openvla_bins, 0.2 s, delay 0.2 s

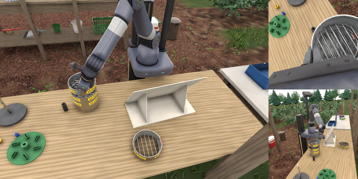R -297 13 876, -54 58 61, 1 -72 70, 5. Base. Camera 835, 5 -70 -72

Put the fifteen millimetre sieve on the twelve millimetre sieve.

127 129 131 128 128 128 0 128 128 128
